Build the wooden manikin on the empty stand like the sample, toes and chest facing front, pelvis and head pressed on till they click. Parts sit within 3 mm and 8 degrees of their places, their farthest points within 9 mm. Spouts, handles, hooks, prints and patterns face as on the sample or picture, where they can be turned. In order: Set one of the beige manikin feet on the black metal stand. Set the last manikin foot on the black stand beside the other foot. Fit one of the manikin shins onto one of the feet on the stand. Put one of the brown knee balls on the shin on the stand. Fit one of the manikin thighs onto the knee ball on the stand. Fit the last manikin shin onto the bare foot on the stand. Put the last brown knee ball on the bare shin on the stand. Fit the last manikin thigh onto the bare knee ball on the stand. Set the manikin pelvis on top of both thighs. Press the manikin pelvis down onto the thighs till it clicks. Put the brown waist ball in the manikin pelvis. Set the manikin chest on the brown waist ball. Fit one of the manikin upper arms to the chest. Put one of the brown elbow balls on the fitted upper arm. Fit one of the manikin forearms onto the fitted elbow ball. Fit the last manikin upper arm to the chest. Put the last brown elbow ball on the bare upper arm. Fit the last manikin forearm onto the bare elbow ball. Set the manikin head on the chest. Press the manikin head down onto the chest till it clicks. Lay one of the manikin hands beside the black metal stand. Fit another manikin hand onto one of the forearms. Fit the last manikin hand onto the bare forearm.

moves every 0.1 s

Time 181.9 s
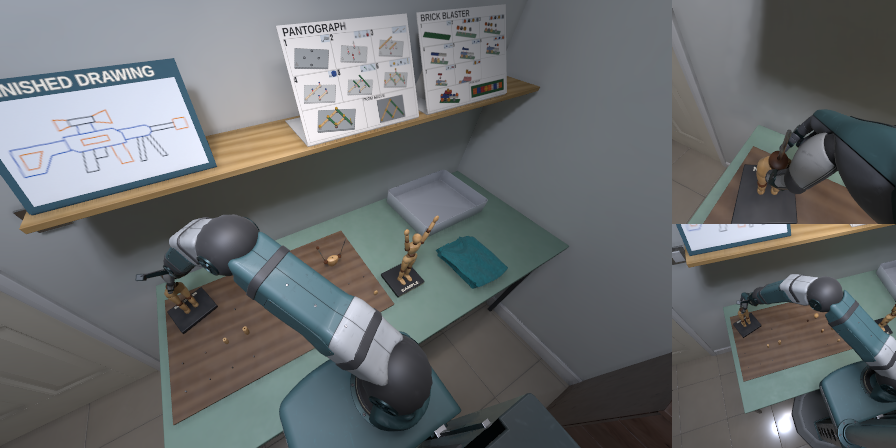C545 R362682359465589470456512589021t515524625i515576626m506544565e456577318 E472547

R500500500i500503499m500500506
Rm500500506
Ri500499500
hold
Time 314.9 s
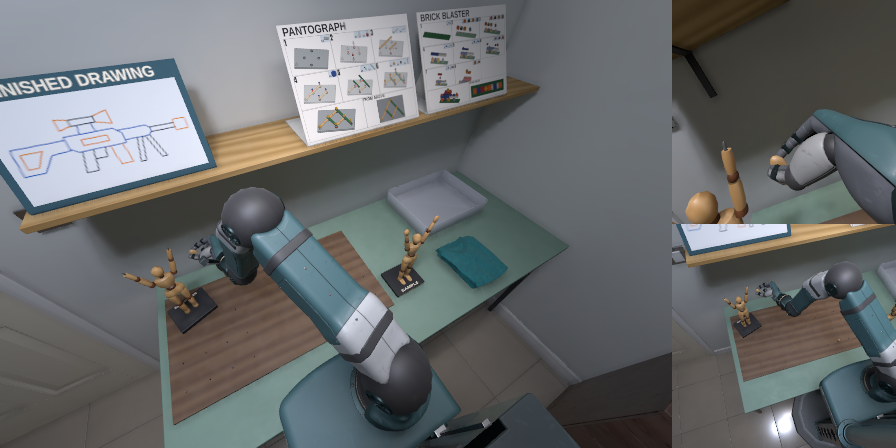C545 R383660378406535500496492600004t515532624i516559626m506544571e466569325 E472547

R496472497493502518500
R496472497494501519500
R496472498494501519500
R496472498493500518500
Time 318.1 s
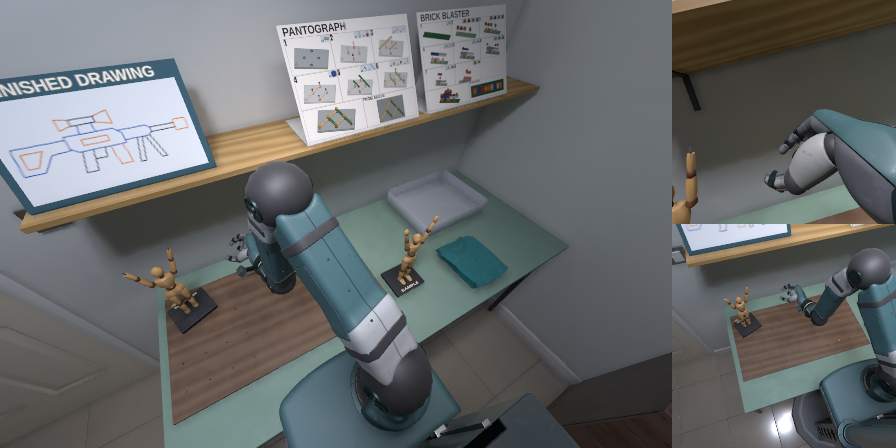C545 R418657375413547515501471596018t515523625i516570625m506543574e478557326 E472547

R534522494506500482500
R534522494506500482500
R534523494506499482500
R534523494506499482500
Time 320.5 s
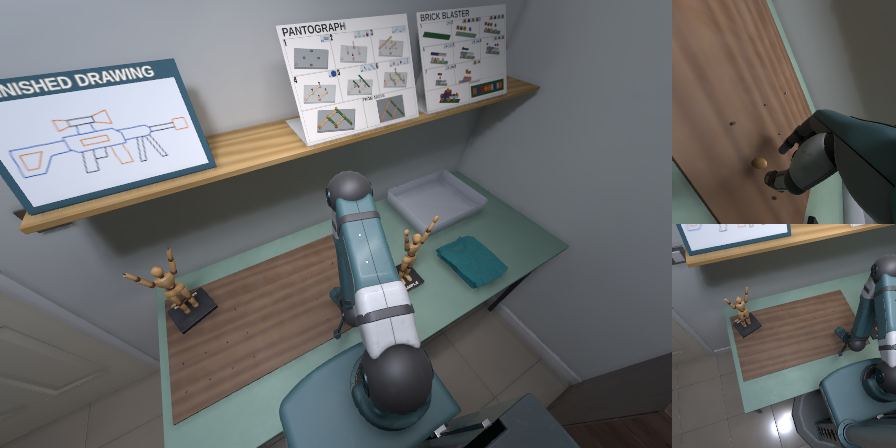C545 R506719361528594520440500580018t515523625i516570625m506543574e506585359 E472547

hold
hold
hold
R500494499499503502500
R500489499498505504500
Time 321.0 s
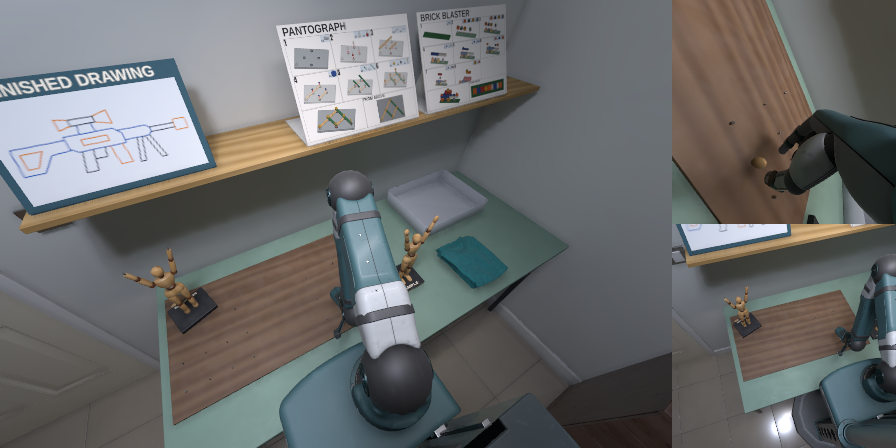C545 R507718361527594520440500580018t515523625i516570625m506543574e506583359 E472547

R500490498497507505500
R500496498496509506500
R500505498497509506500
R500511498497507505500
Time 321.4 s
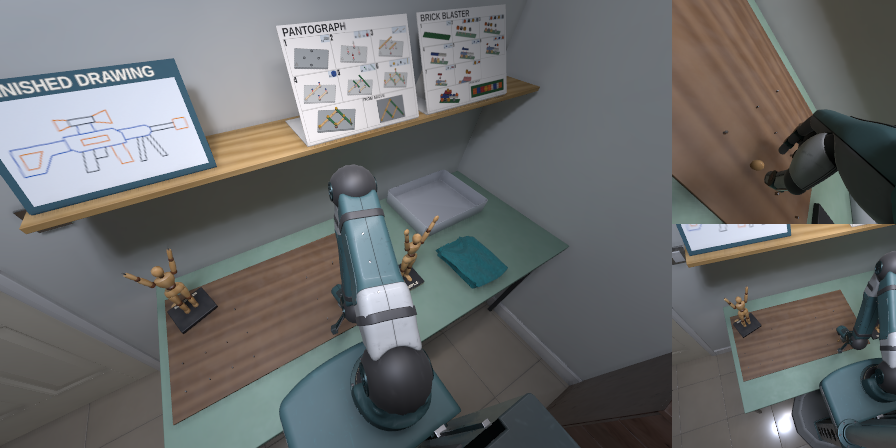C545 R506716360521597512451500587018t515523625i516570625m506543574e507580358 E472547

R500509499
hold
hold
hold
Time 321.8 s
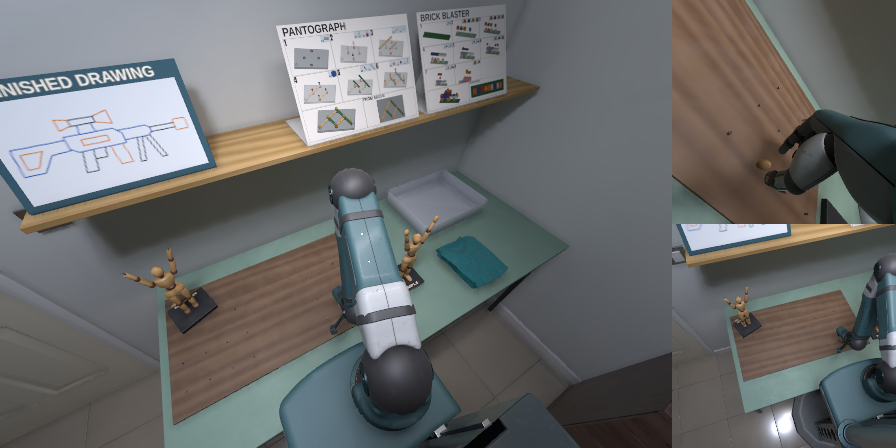C545 R506718360519598510454500589018t515523625i516570625m506543574e507583359 E472547

R500509500
R500516499
R500518500
R500515500
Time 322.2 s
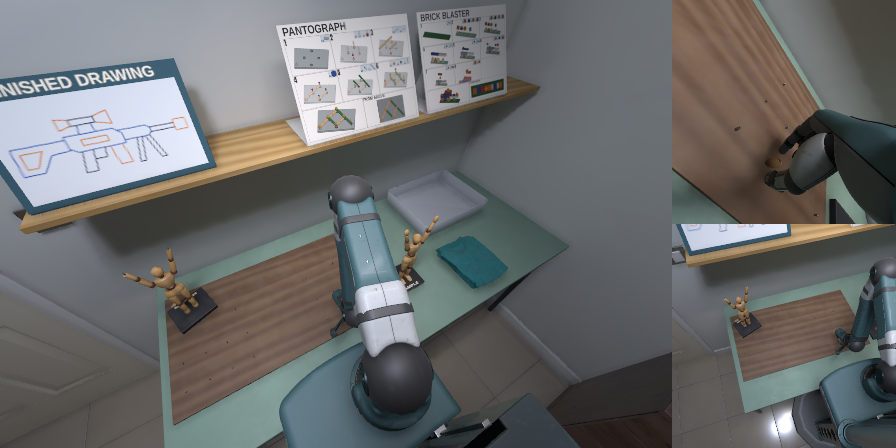C545 R506725359519598510454500589018t515523625i516570625m506543574e507589360 E472547

R500509500
hold
R500500500
hold
Rt500507500i500496500
hold
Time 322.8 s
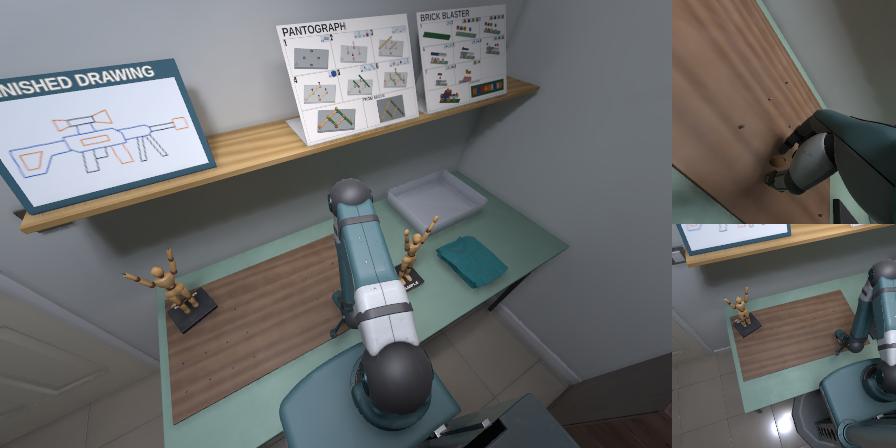C545 R506726359519598510454500589016t515525625i516569625m506543574e507591361 E472547

Rt500506500i500495500
Rt500505500i500495500
Rt500505500i500495500
Rt500505500i500495500
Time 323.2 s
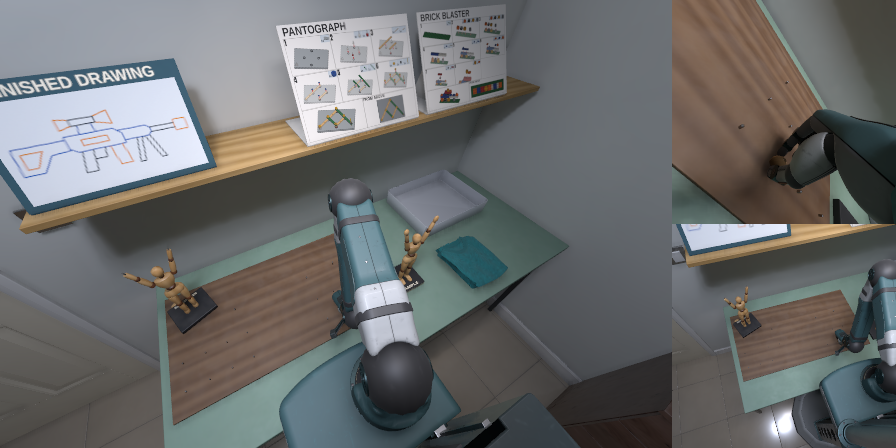C545 R506726359519598510454500589006t515532625i516563625m506543574e507591361 E472547

Rt500506500i500495500
Rt500506500i500495500
Rt500503499i500498499
Rt501504498i501496498m500500498
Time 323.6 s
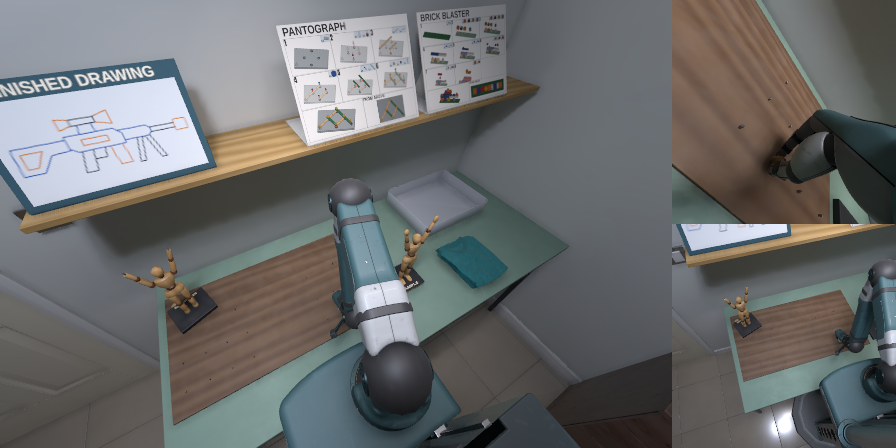C545 R506726359519598510454500589001t515536625i515560626m506543574e506591361 E472547

Rm500500497
R501500500499503502500t500506498i501494499m500500497
R501500500498506504500m500500497
R501500501498509506500
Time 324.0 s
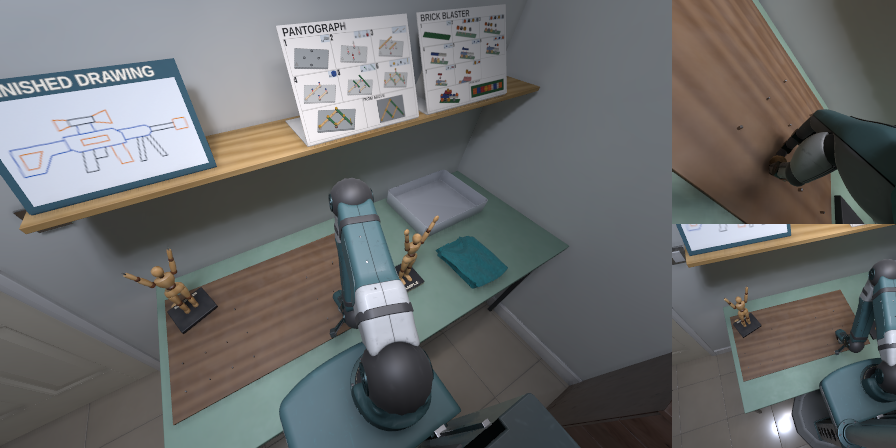C545 R506726359517598508458500591001t515536624i516560626m506544571e507591361 E472547

R501500501497512507500m500500497
R502500501497513509500
R502500501497514509500
R502500500498515510500
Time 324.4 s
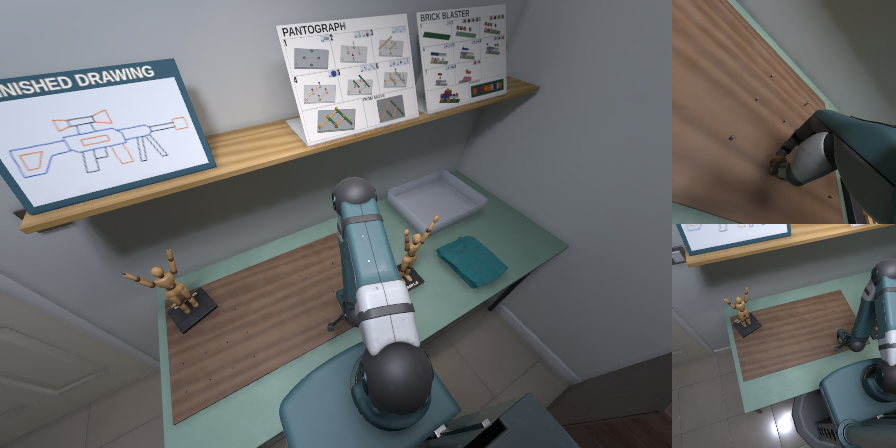C545 R506726359506600502475500597000t515536624i516560626m506544568e509590362 E472547

R502500500498515510500
R502500500499515510500
R502500500499515510500
R503501500500514510500
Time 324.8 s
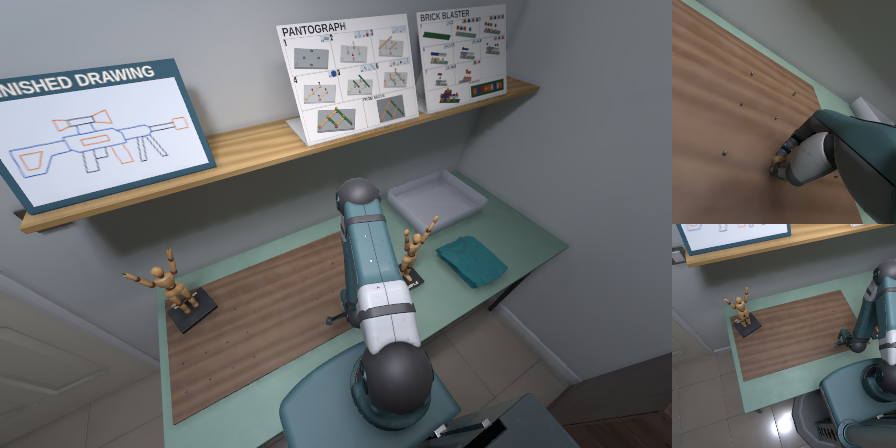C545 R507726359491600500498500600000t514536624i516560626m506544568e511592362 E472547

R503501500501514510500
R502501499501514510500
R502501499501514510500
R502501499502514511500t502506499
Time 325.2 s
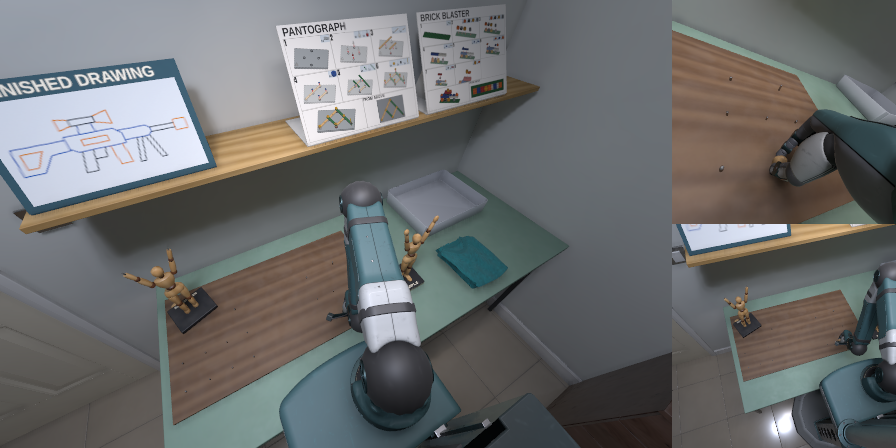C545 R507726359476597505519500598000t515536624i516559626m506544568e513595363 E472547

R502501498503514511500
R502501498504513511500
R502501498504512510500
R501500499502507506500
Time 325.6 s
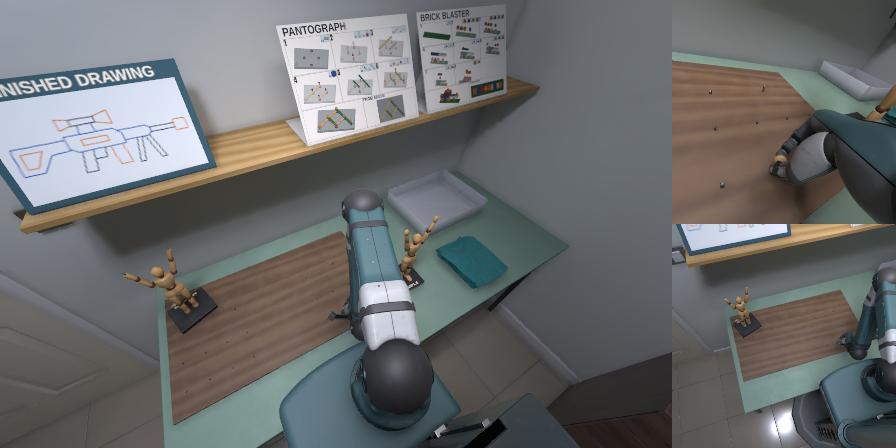C545 R507726359463592515537500593000t515536625i516560626m506544568e515601365 E472547

hold
R500500501499497498500
R500500501498495496500
hold
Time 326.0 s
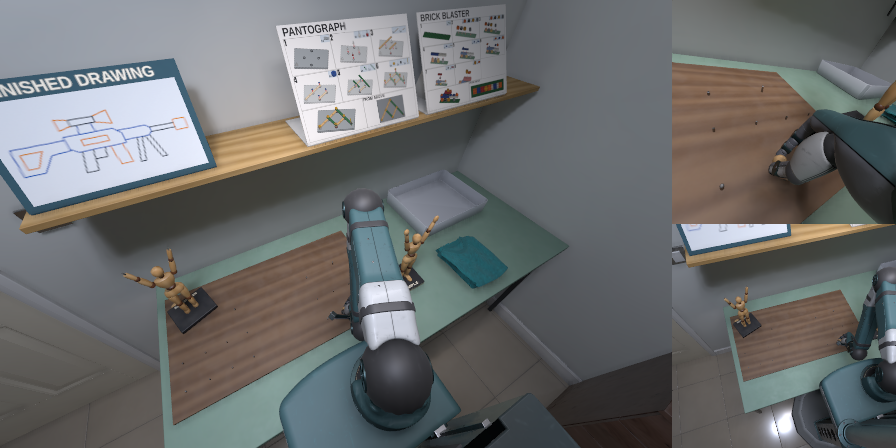C545 R507726359464592514536500593000t516536625i516560626m506544568e515601365 E472547

hold
Rt500504499i500495499
Rt500501500i500498500
Rt500499500i500501500
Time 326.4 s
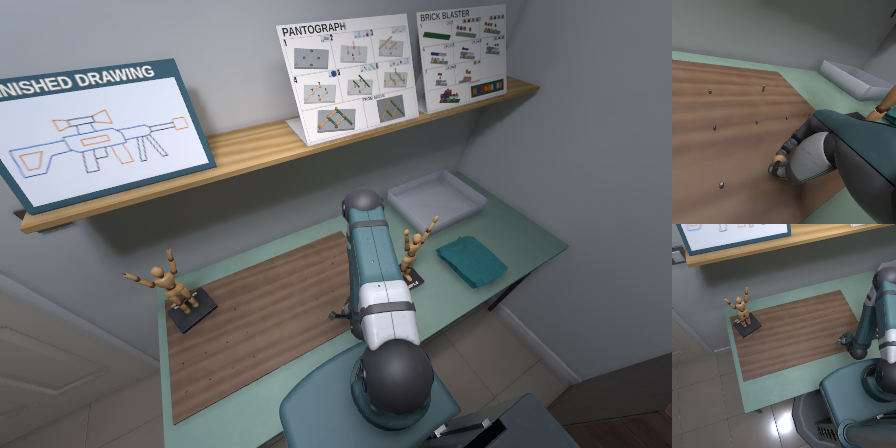C545 R507726359465593513535500593001t516536625i515560626m506544568e515600365 E472547

Rt500497500i500503500
Rt500495500i500505500
Rt500487499i500512499m500500502
Rt500490499i500508499m500499503
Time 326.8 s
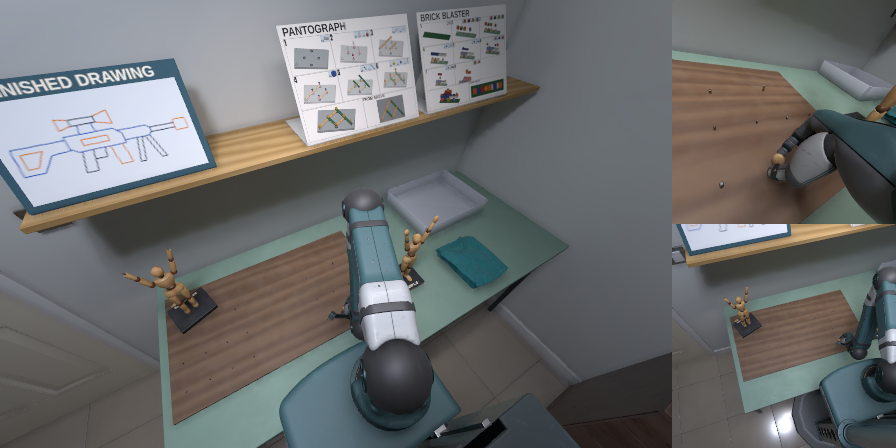C545 R507726359465593513535500593009t516530625i516566626m506544568e515600365 E472547

Rm500499504
hold
Rm500500502
Rm500501502
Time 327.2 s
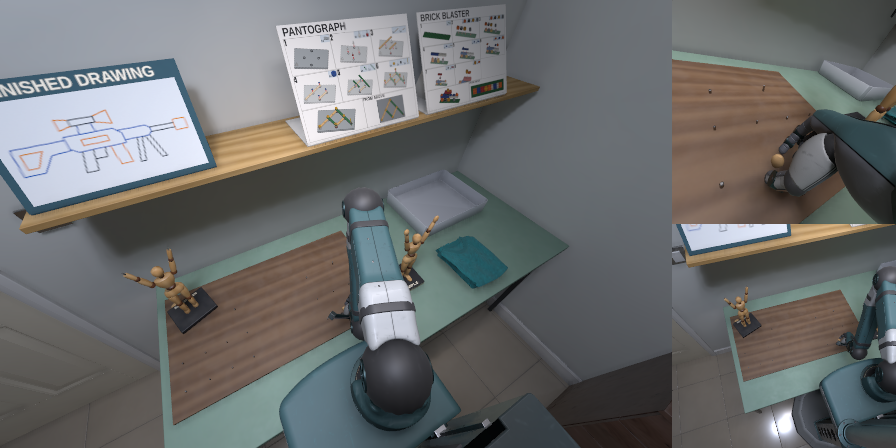C545 R507726359465593513535500593018t515524624i516570625m506542572e515600365 E472547

hold
hold
R500500501500499500500t500504500i500496500
hold
Ri500496500
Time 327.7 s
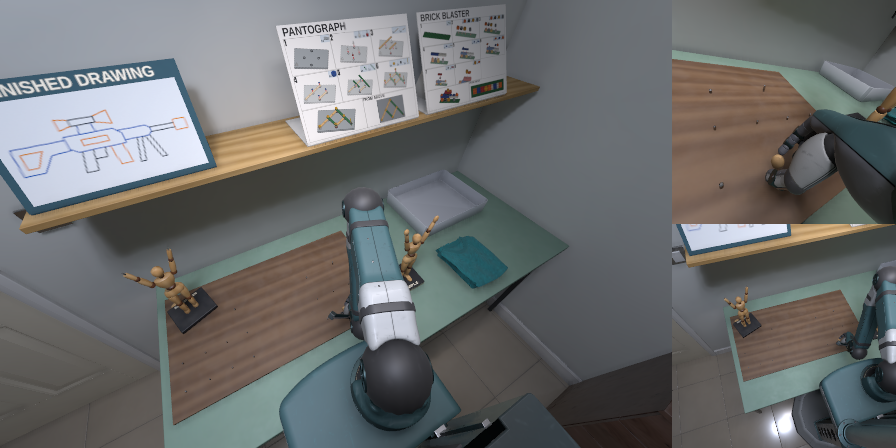C545 R507726359465593513535500594014t516527624i516567625m506543574e514600364 E472547

R500499500500500500500t499503500i499496500
Rt499503500i499496500
R500500500t500503500i500495500
Rt500503500i500495500
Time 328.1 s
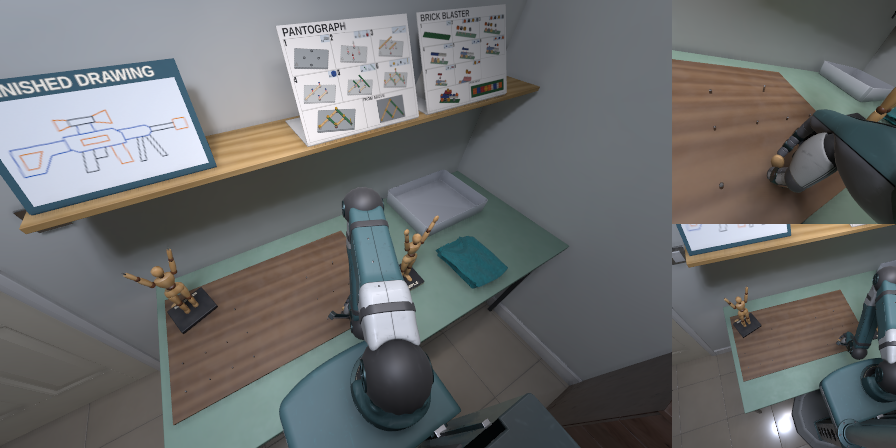C545 R507726359465593513535500594008t515530624i515562625m506543574e514600364 E472547

Rt500503500i501495500
Rt500503500i501495500
Rt500503500i501495500
Rt500503500i500498500
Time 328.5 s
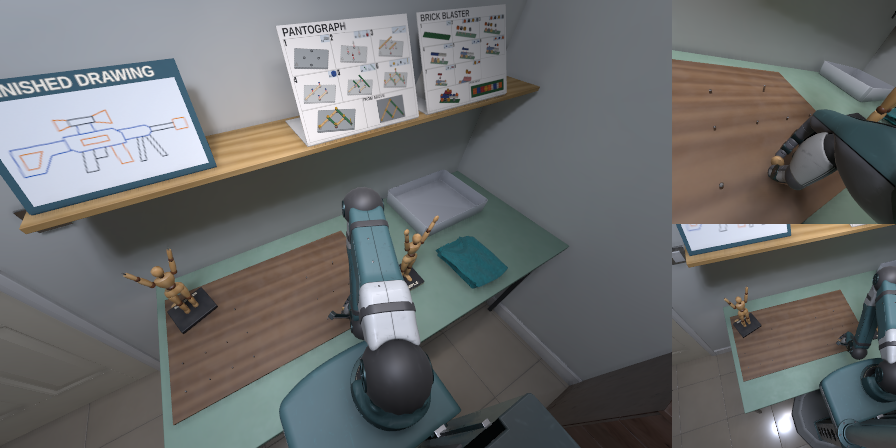C545 R507726359465593513535500594003t515533624i516558626m506543574e514600364 E472547

R500498500t500501500i500497499
R500490500t501504499i501493498m500500499
R498480500500499500500t501508497i502490496m500500497
R489475501500497501500t501510497i502490496
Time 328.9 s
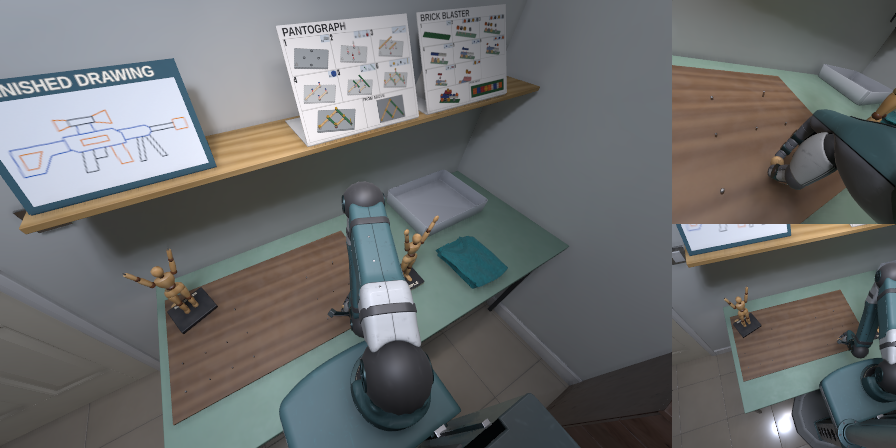C545 R506720359465593513534500594002t515533624i516556625m506544572e514595363 E472547

R477473503500494502500t500511497i501490497m500500497
R465472505499491502500m500500497
R457472506499489502500t501510497m500500497
R454472505499489503500i502489496m500500497
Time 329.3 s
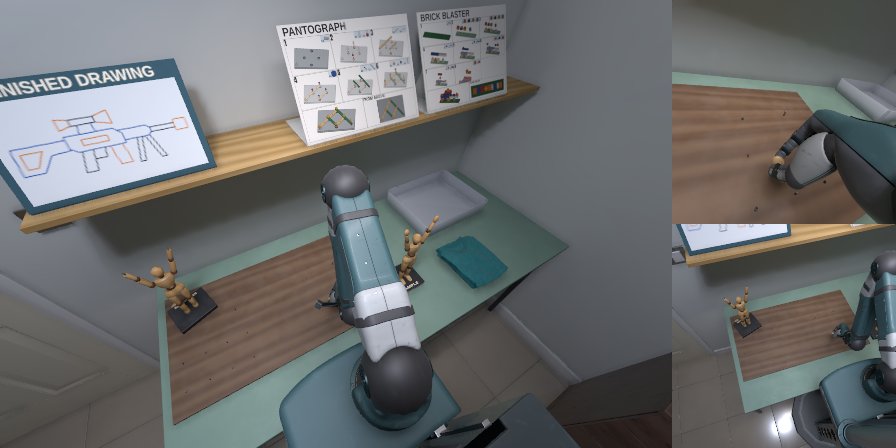C545 R491709361461592507521502598001t515534624i516557626m507544568e503579356 E472547

R453471505498490503500
R452471506498491503500m500500497
R452471506498491503500
R452471506498492503500m500500497
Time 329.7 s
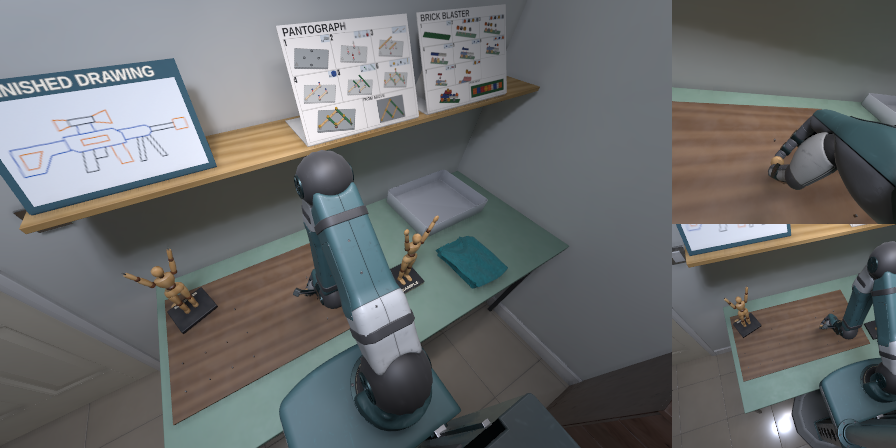C545 R471696364457590499508505600001t515533624i516556625m507544565e494563342 E472547

R452471505498492503500
R452471505498493503500
R452471505498494503500m500501498
R452471505498495503500
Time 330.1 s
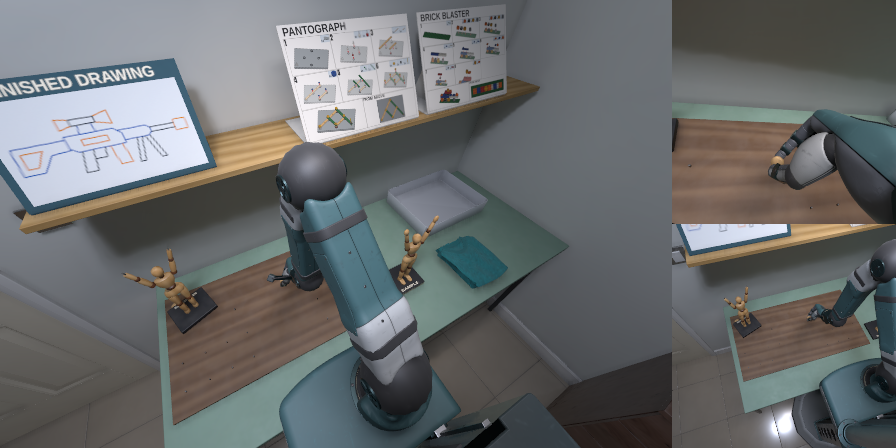C545 R451684366454588492498508600002t515533624i516556625m507544563e490551329 E472547

R452471505498495502500
R453471505498495502500
R453471505498496502500
R452471505498497502500
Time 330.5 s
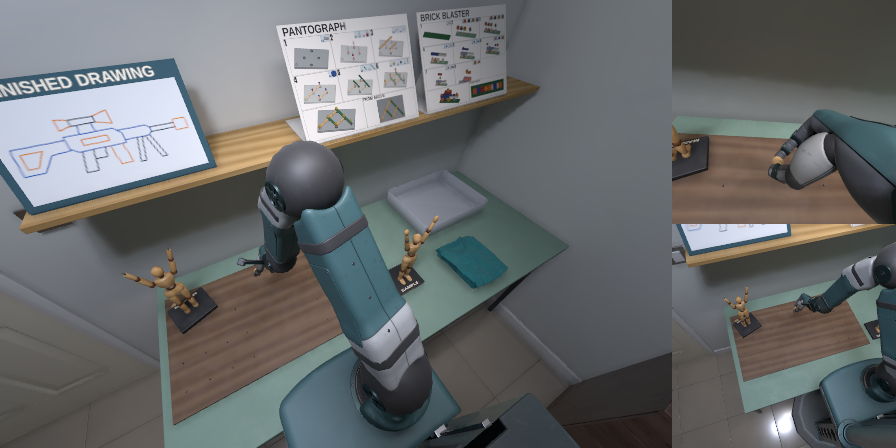C545 R431671368452587486491511599002t515533624i516556625m507545562e489546319 E472547

R452471505497497502500
R453471505498497502500
R453471505498498502500
R453471505497498502500
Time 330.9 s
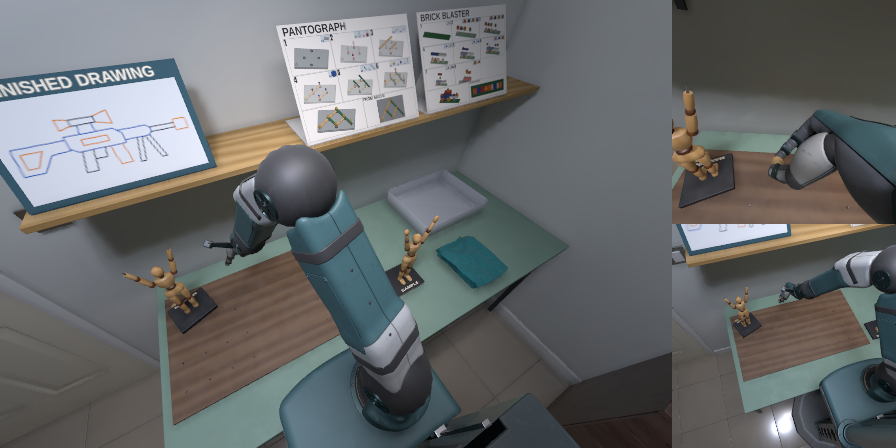C545 R411659371450585480487515598002t515533624i516556625m507545562e487545315 E472547

R453471505497499502500
R453472505498499502500
R453472505498499502500
R455472505498499502500
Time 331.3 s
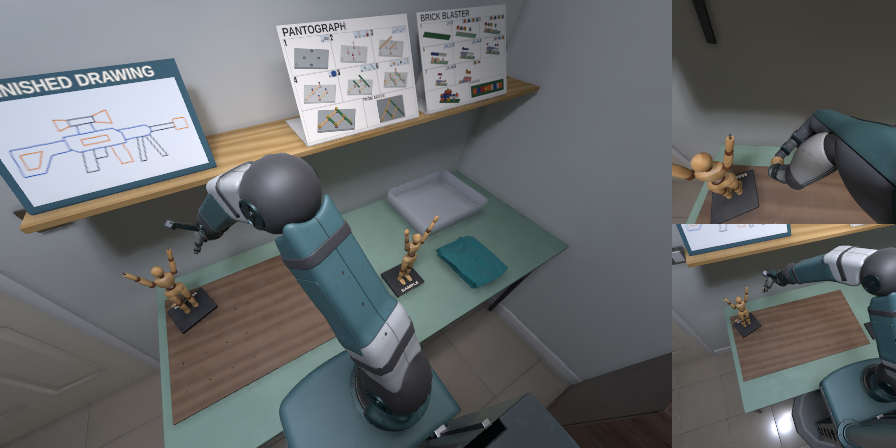C545 R391647373449583476485519597002t515533624i516556625m507545562e482547314 E472547

R458474505498499502500
R466479504
R475484502499500501500
R486491501
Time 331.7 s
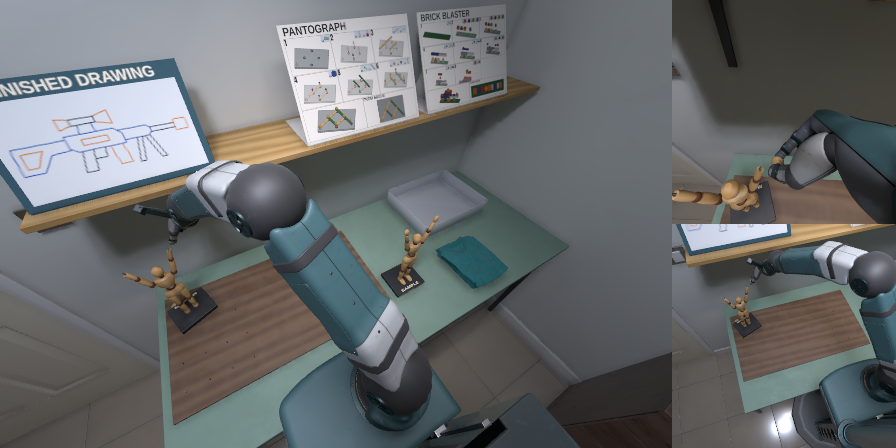C545 R379639374448581474484520597002t515533624i516556625m507545562e477551314 E472547

hold
R499499500500500501500
hold
R500500500
R498501499501499501500
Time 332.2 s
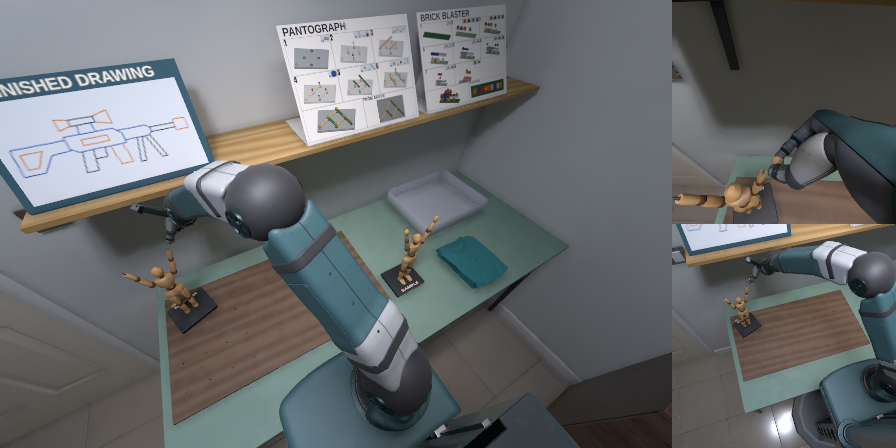C545 R377638374447581474484520597002t515533624i516556625m507545562e476551314 E472547

R495502498503498502500
R493503497504497503500
R493503496504498504500
R495505497503498503500
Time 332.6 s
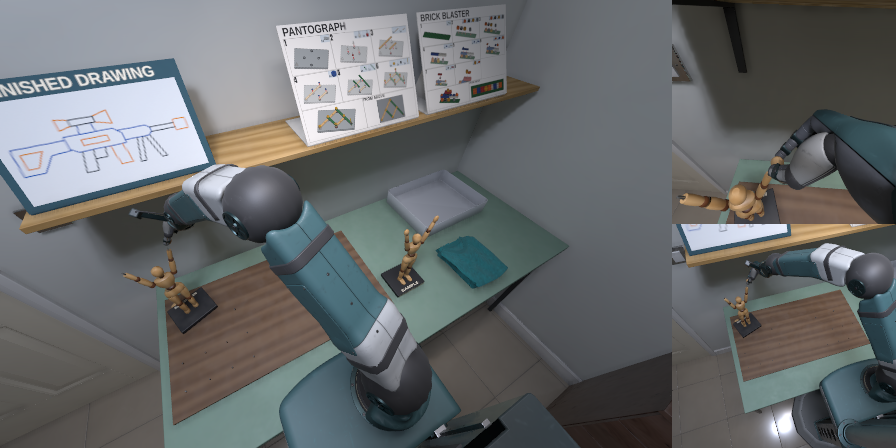C545 R375639373445580476480515597002t515533624i516556625m507545562e476551314 E472547

R496507497
R498505498501499501500
hold
hold
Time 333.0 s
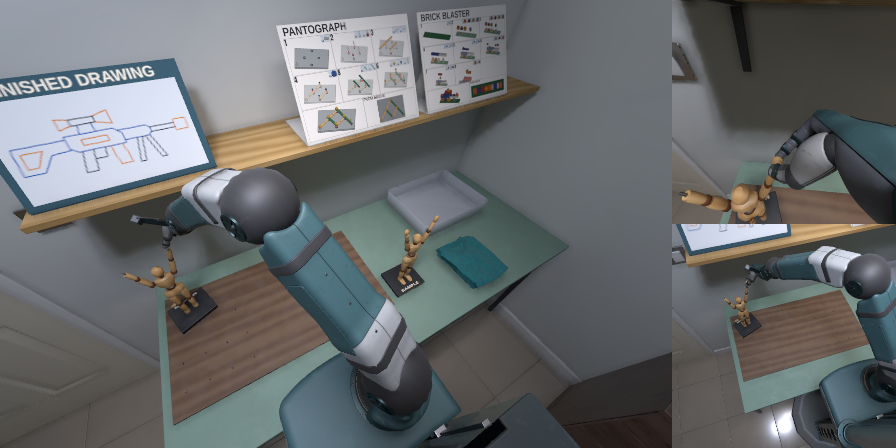C545 R374641372444580477478513597002t515533624i516556625m507545562e475552314 E472547

hold
hold
R499502501
R499503501
